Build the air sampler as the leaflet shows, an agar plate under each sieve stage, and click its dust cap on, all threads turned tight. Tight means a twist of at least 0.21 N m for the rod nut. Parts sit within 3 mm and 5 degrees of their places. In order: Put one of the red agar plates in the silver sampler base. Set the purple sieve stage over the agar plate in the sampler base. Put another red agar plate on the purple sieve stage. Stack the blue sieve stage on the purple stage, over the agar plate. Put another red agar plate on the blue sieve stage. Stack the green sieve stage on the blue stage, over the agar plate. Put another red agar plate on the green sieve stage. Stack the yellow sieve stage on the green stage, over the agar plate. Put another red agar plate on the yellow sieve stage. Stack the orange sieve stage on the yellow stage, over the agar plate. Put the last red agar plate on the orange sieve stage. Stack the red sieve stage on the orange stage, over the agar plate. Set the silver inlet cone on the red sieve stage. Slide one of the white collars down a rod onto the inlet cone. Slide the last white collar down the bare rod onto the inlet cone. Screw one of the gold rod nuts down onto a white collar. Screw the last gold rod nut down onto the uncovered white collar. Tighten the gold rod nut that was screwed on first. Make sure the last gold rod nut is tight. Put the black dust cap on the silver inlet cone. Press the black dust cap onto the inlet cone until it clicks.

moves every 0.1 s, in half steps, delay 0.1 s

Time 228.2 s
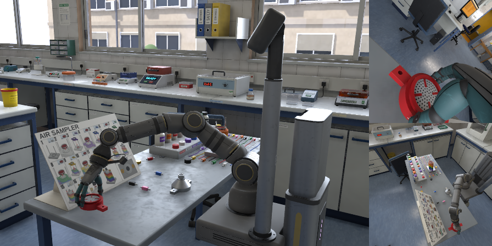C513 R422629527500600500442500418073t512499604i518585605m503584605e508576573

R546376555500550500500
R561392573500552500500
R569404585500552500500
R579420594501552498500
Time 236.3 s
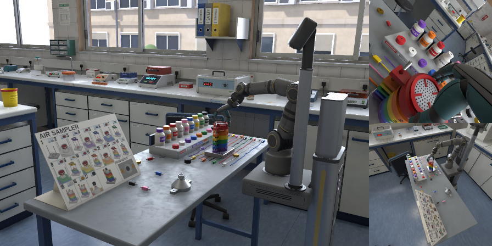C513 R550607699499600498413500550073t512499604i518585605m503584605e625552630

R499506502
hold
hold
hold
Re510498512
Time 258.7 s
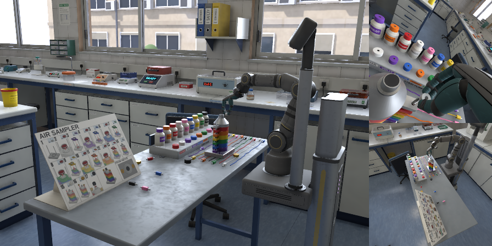C513 R557594711489599490434500575011t512525605i518548605m503549605e633551639

R496510499
R498510499
R500512500
R499512502
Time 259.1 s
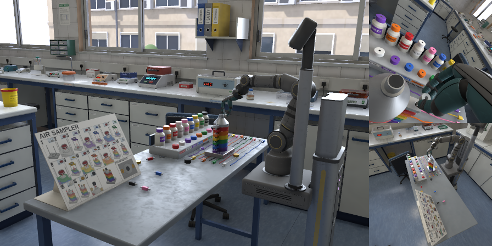C513 R556596711489599490434500575011t512525605i518548605m503549605e633551639

R499510502
hold
R499502502
hold
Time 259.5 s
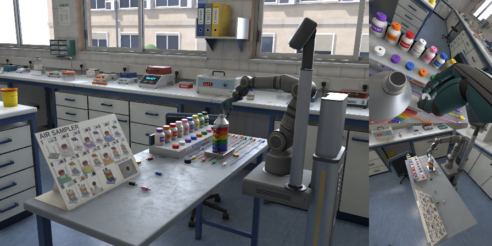C513 R556597711489599490434500575011t512525605i518548605m503549605e633551639

hold
R499514502
R499526502
R499528502
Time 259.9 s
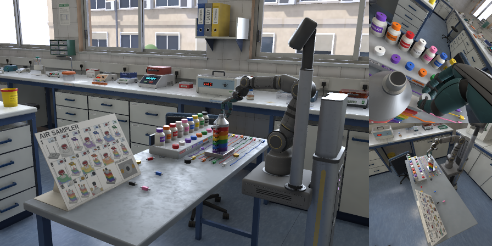C513 R556599711489599490434500575011t512525605i518548605m503549605e633551640

R499518502
R499510502
hold
hold
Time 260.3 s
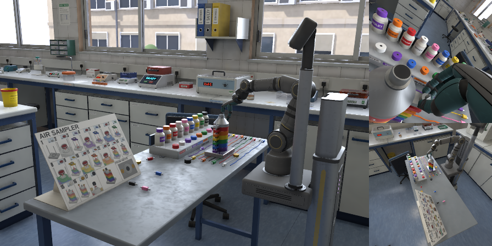C513 R556602711489599490434500575011t512525605i518548605m503549605e633551640

hold
Rt500504499i500497499m500499500
R499498502t500499500i500499500m500499500
Ri500501500m500501500
R498496499t500499500i500502500m500502500
Rt500498500i500502500m500503500
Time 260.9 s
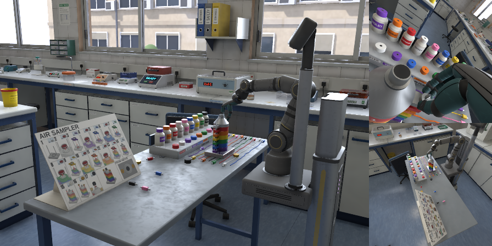C513 R556602711489599490434500575014t512523605i518550605m503551606e633551640

R499492502t500497500i500503500m500503500
R499476504500498500500t500493500i500510500m500509500
R490454503i500511500m500510500
R457432501503494499500t501496500
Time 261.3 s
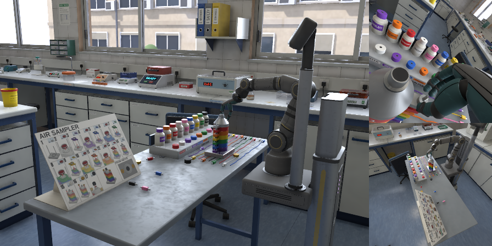C513 R556599711489599490433500574025t512519605i518556605m503557606e633551640

R420424499503492497500
R382442491503490497500
R361470479503488497500
R352494468505488498500
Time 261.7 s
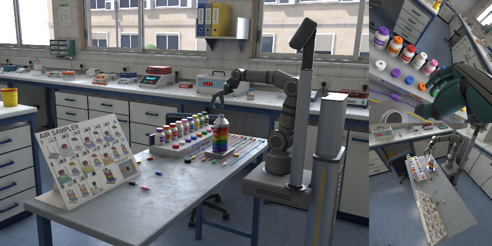C513 R538587710492599492429500570033t513516605i518562605m503562606e622548648

R351506459504488499500
R355516449504488499500
R357524442504488499500
R365534432505488498500
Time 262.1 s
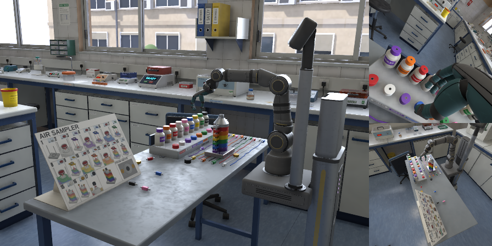C513 R511589701494600494424500565033t513516605i518562605m503562606e607548657

R372542426505490498500
R380554420505490498500
R390568417504488499500
R403586420504488499500
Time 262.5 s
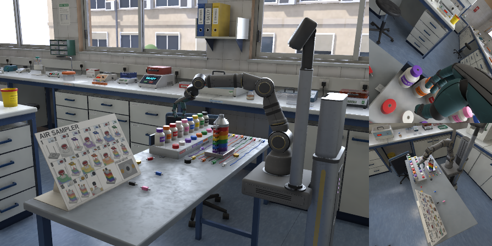C513 R489598687497600497420500559033t513516605i518562605m503562606e590554662

R417600425503488499500
R435616438503488497500
R452626451503490497500
R470616470503490497500
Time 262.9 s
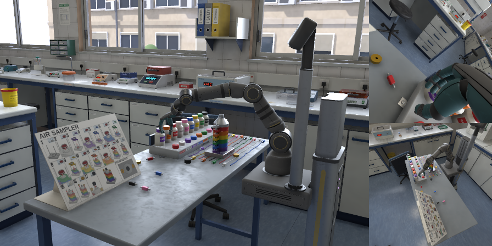C513 R477615676499600498416500554033t513516605i518562605m503562606e580559661

R485594484503492499500
R497558497
hold
hold
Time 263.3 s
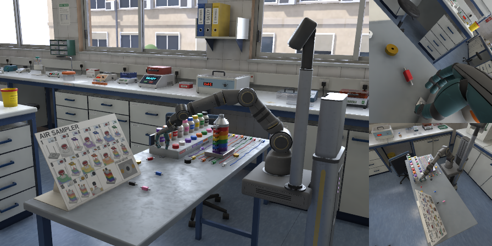C513 R474631673500600500414500550033t513516605i518562605m503562606e574564661

hold
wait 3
R502496501
hold
hold
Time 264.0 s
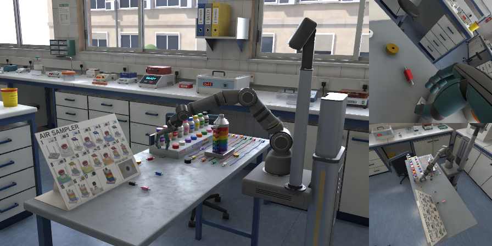C513 R474631673500600500414500551033t513516605i518562605m503562606e574564660

hold
B500501500
B500509500
R499500502 B499523500
B499538499
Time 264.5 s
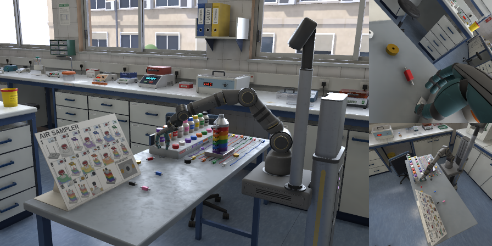C513 R474631673500600500414500551033t513516605i518562605m503562606e573563659

B499550499
B499556499
B498557500
B499552500
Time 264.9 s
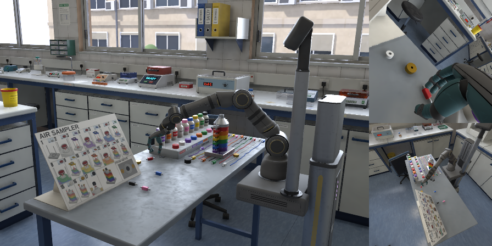C513 R464631656500600500414500551033t513516605i518562605m503562606e564564643

B499542499
B499527499
B499512500
hold
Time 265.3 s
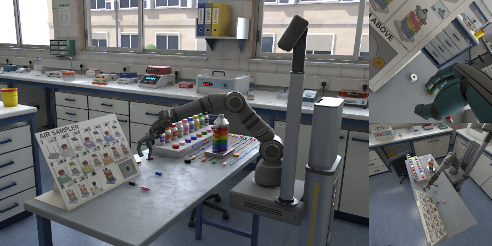C513 R455631639500600500414500551033t513516605i518562605m503562606e555563626

hold
hold
hold
hold
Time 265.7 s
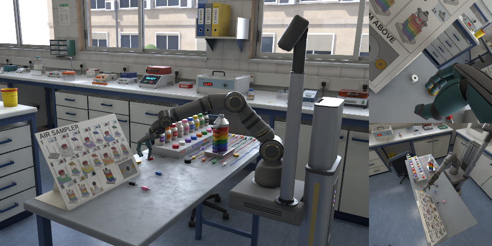C513 R455631639500600500414500551033t513516605i518562605m503562606e555564626

hold
R472500507494500504500
R445502512487502508500
R424514517481502512500
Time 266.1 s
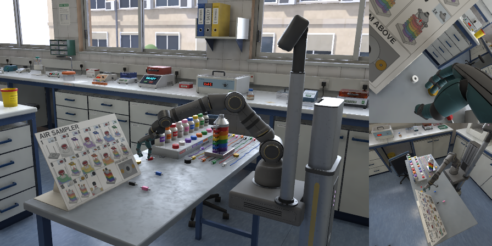C513 R454631639499600499414500551033t513516605i518562605m503562606e554564627

R426520518481502512500
R448518513486502510500
hold
hold
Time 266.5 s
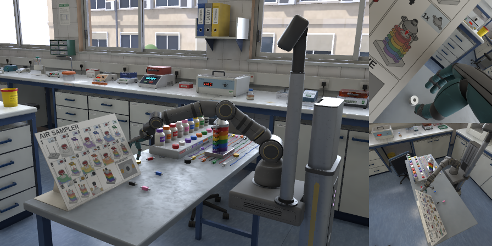C513 R441634642493599488415500552033t513516605i518562605m503562606e545575631

hold
hold
R500514500
R498530499
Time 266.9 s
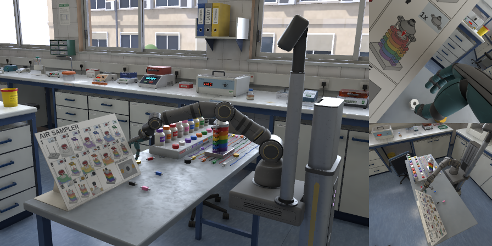C513 R440634642492599487415500552033t513516605i518562605m503562606e545575631

R499544497
R500546500
R502538501
R502528501
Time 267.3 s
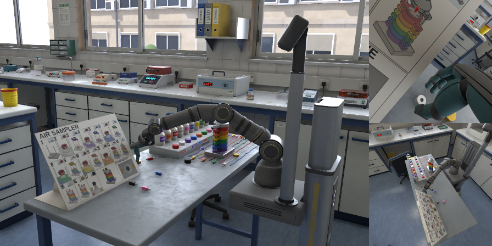C513 R440642642492599487415500552033t513516605i518562605m503562606e544577631

hold
hold
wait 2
Rt500504500i500497500m500497500
Rt500507500i500495500m500495500
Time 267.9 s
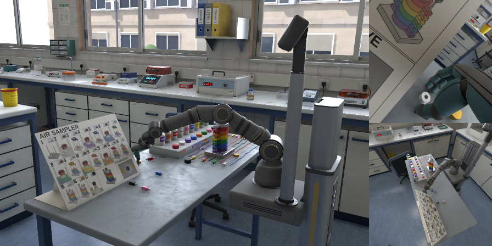C513 R440644641492599487415500552032t513517605i518561605m503562605e543578631

Ri500495500m500495500
Rt500506500i500495500m500495500
Rt500505500i500495500m500495500
Rt500504500i500495500m500495500
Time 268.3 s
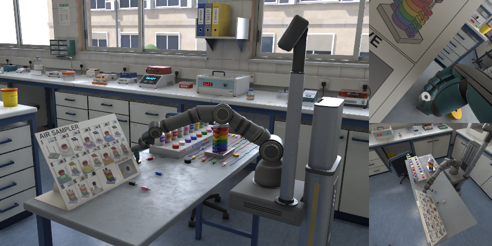C513 R440644641492599487415500552019t513524605i518556605m503556605e543578631

Rt500505500i500495500m500495500
Rt500505500i500494500m500495500
Rt500500499i500499500m500494500
Rt500505498i500497499m500499499
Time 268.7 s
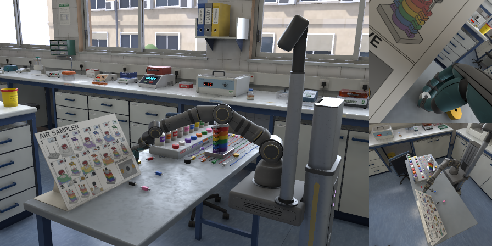C513 R440644641492599487415500552012t513526605i518551606m503551606e543578631

Rt501510497i499495498m501499499
Rt501512497i499494498
R501496503t500509498i500496499m500498499
R501476503i500495498
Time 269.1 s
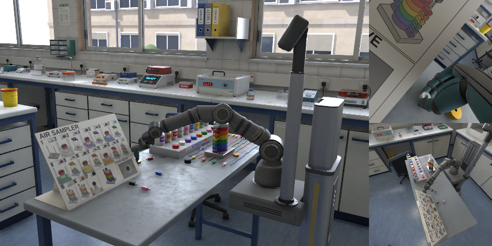C513 R440644641492599487415500552010t513528605i517551606m504552606e543578631

R503448503500498500500
R512410507500496500500
R525384513500492500500t501509497
R543370522500492500500m501497498
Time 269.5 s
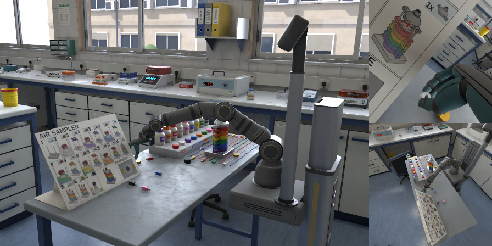C513 R442631643492599488414500550010t513528605i518551605m503552605e547573632

R560372528500490500500
R580384537500490500500t501509497i499494498
R596398547498490499500t501510497i499493498m500496499
R608414554498490499500t501511497
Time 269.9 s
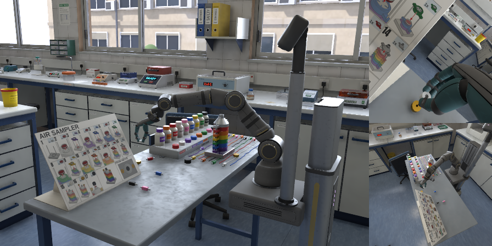C513 R452612647492599487411499546010t513528604i518551605m504552605e556564634

R616426557498490499500
R621438559501490498500
R625448560501490498500
R629458562501490498500
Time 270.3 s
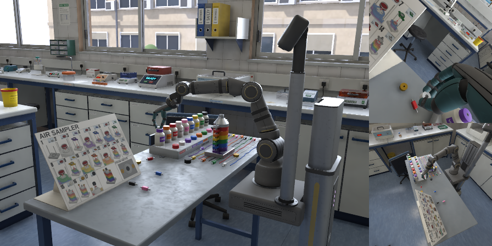C513 R473598657493599487408499540010t513529604i517551605m503552605e574553633

R630464564498490499500
R632470565499490497500
R633474567499492497500
R634480565498492499500
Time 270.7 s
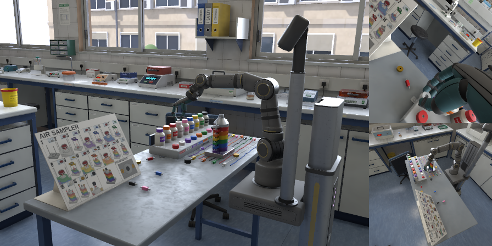C513 R497592668494599487406499534010t513529605i517551605m503552605e588548625

R633484567498490499500
R633488567498490499500
R635492568501490498500
R634494565501490498500
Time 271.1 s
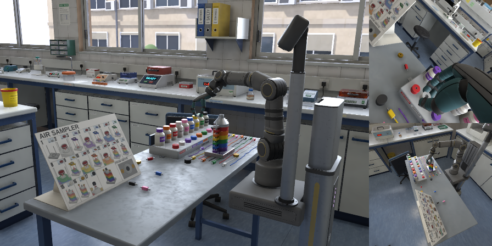C513 R521589679495599486404499529010t513529605i517551605m503552605e594548619

R624498562500492500500
R590514545498494499500
R552530527
R521530512
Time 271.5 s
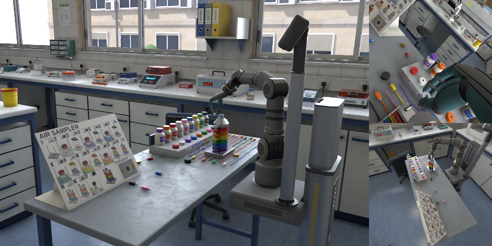C513 R541590689495599486403499524010t513529605i517551605m503552605e596548619

hold
hold
hold
hold
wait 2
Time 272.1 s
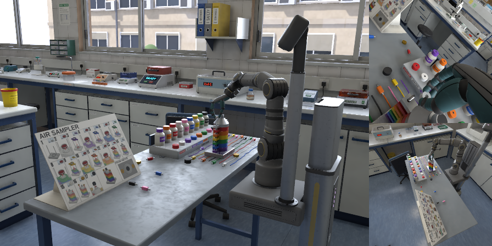C513 R543593690496599485403500524010t513529605i517551605m503552605e596548619

R497500501
R497502501
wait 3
R498500493
R497502486
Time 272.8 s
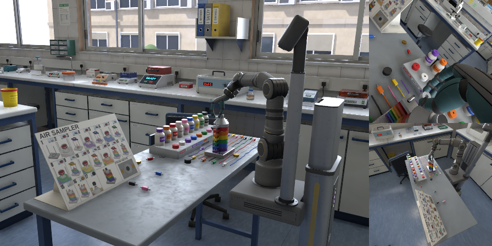C513 R542593690496599485403500524010t513529605i517551605m503552605e596548619

R496504482
R497506484
R497508490
R498510495
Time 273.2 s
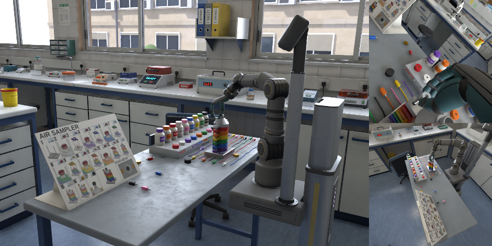C513 R542594686496599485403500524010t513529605i517551605m503552605e597548617

R499510497
R500510500
R500512500
R499512502
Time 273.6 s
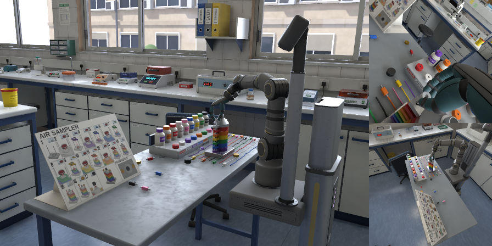C513 R542596686496599485403500524010t513529605i517551605m503552605e597548616

hold
R499504502
hold
hold
hold
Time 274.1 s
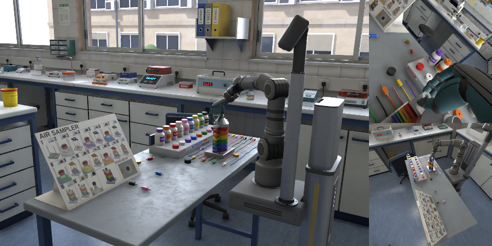C513 R542597686496599485403500524010t513529605i517551605m503552605e597548616

R499514502
R499526502
R499528502
R500518500
R500510500
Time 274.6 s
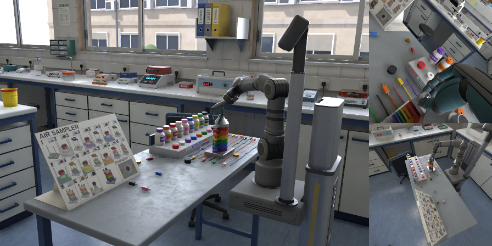C513 R542601686496599485403500524010t513529605i517551605m503552605e597548617

Rt502510497m500495498
R499500502
hold
hold
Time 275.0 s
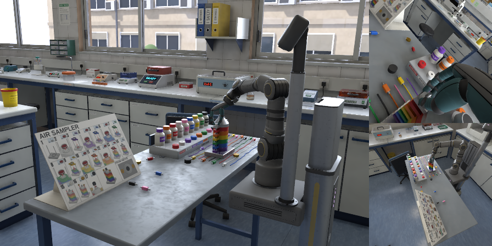C513 R542602686496599485403500524010t513529605i517551605m503551605e597548617

Rt500508498i500494498m501497499
R499498502t500503499i500498499m500499499
Rt500499500i500501500m500501500
R500496500t500499500i500502500m500501500
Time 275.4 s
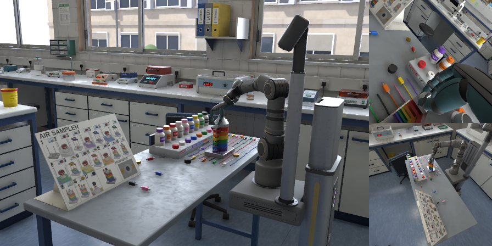C513 R542602686496599485403500524011t513528605i518551605m503551605e597548617

Rt500499500i500502500m500502500
R499494502500498500500t500498500i500502500m500503500
R499480502500496500500t500494500i500505500m500506500
R504460501502490501500t500489500i500510500m500510500
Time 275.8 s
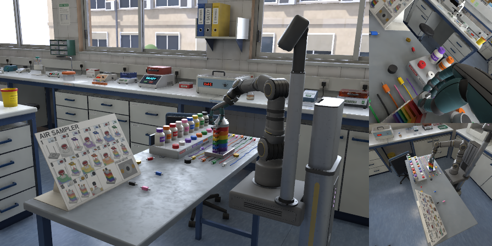C513 R542601686496599485403500523016t513525605i518554605m503555605e597548617

R519432500504476501500t500487500i500513500m500512500
R542418502505460504500
R577450505505450504500
R602502505507446505500m501502500
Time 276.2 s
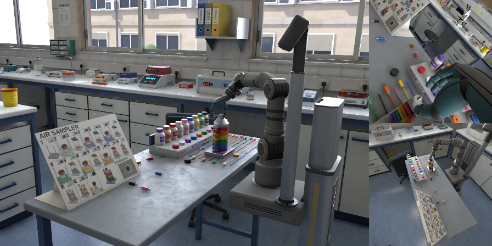C513 R545591686497599487401498510040t513514605i518566606m503566605e597548618

R605558504508444503500
R589594502508444503500
R563620502508444501500
R542630500508444501500
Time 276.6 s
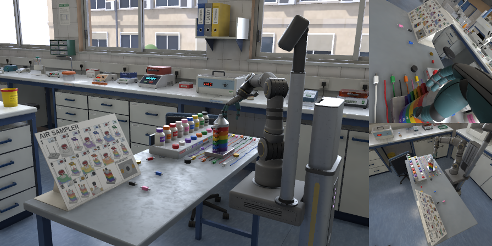C513 R564600687498600492404496472043t513512605i518568605m504568605e597548624

R528636499509444499500
R517634500511446500500
R509618499511454500500
R504594499508462501500
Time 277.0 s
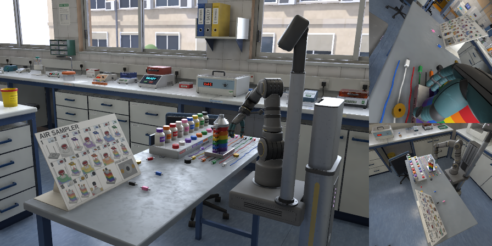C513 R569621687500600496417498445043t513512605i518568605m504568605e595549632

R503556499504478499500
R500524500503490499500
hold
hold
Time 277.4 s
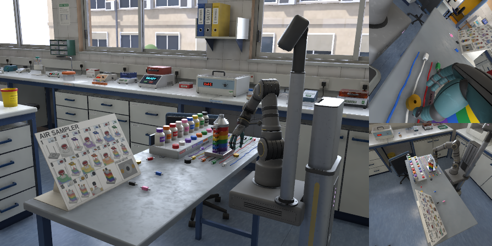C513 R570634687500600500428500431043t513512605i518568605m504568605e593551638

hold
R497514501e505502508
R497530503
R497544503
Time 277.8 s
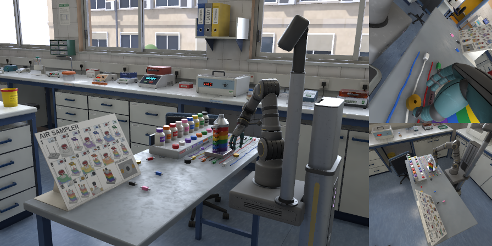C513 R570635686500600500428500431043t513512605i518568605m504568605e594551639

R497546501
R498538499
R500528500
hold
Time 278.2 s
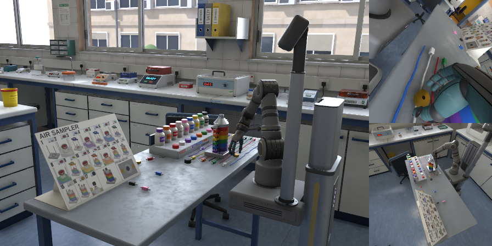C513 R569643687500600500428500431043t513512605i518568605m504568605e593552643

hold
hold
hold
Rt500506500i500495500m500495500
hold
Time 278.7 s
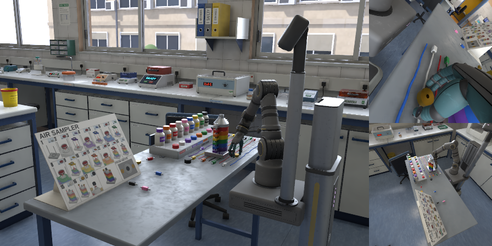C513 R570644687500600500428500431041t513513605i518567605m504567605e593552643

Ri500495500m500495500
Rt499505500i500495500m500495500
Rt499505500i500494500m500495500
Rt500505500i500494500m500495500
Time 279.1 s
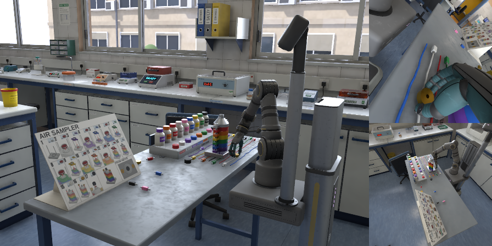C513 R570644687500600500428500431028t513519605i518560606m504560605e593552643

Rt500506500i500494500m500495500
Rt500501500i500499500m500495500
Rt500505498i500497499m500499499
Rt501513497i500492498m500498499
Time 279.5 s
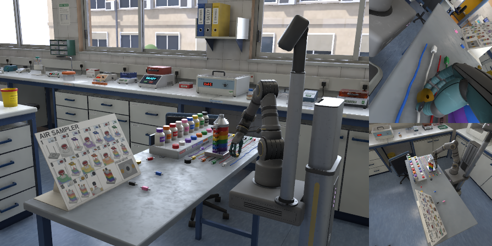C513 R570644687500600500428500431024t513520605i518557606m504557606e593552643

Rt502519494i499489497m500496498
Ri499489497m500494498
R499486502i499488497m500493498
R497460501t501517495i499487496
